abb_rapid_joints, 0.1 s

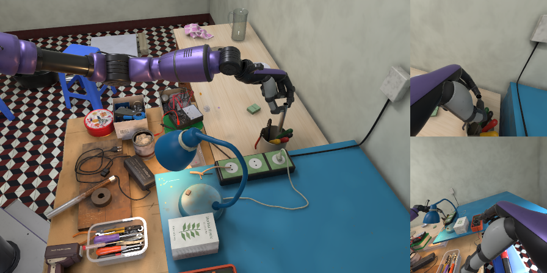R joints 54 37 -48 102 -92 47 -146, 749 -20 375, -28 77 -57, 91 41 10, 168, tips 26 -19 216, 37 182 218, 7 183 219, -22 184 213, -49 181 180. L joints 36 52 3 60 28 -52 71, 883 1070 245, 62 -13 -77, -19 -98 1, 4, tips 29 -60 195, 31 -102 197, 11 -79 110, -18 -75 98, -39 -74 89. Torso joints 414. Camera 1103 37 1142, -35 58 -74, 85 53 2
T_ROB_R: MoveAbsJ [53.8,37.1,-48.0,102.1,-91.9,46.5,-145.8], vmax, fine, tool0;
T_ROB_R: g_MoveTo 168.0;
T_ROB_R: Set_thumb [26.2,-18.5,216.2];
T_ROB_R: Set_index [36.8,182.4,218.3];
T_ROB_R: Set_middle [7.0,183.1,219.3];
T_ROB_R: Set_ring [-21.9,183.8,212.8];
T_ROB_R: Set_little [-49.1,180.7,180.0];
T_ROB_L: MoveAbsJ [36.0,51.8,2.7,60.2,28.0,-52.4,70.7], vmax, fine, tool0;
T_ROB_L: g_MoveTo 4.4;
T_ROB_L: Set_thumb [29.2,-59.6,195.0];
T_ROB_L: Set_index [31.2,-101.6,197.3];
T_ROB_L: Set_middle [11.3,-78.8,109.9];
T_ROB_L: Set_ring [-17.7,-74.6,98.5];
T_ROB_L: Set_little [-38.7,-73.5,88.9];
Set_torso [414.4];

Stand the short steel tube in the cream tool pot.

T_ROB_R: MoveAbsJ [53.7,37.1,-47.9,102.1,-91.9,46.5,-145.9], vmax, fine, tool0;
T_ROB_R: Set_thumb [26.1,-18.5,216.2];
T_ROB_L: MoveAbsJ [34.9,51.1,1.8,58.8,27.3,-49.7,72.0], vmax, fine, tool0;
T_ROB_L: g_MoveTo 0.0;
T_ROB_L: Set_thumb [30.6,-68.5,192.0];
T_ROB_L: Set_index [33.1,-92.7,193.4];
T_ROB_L: Set_middle [11.3,-78.9,109.9];
T_ROB_L: Set_ring [-18.0,-75.1,98.4];
T_ROB_L: Set_little [-38.0,-73.5,88.8];
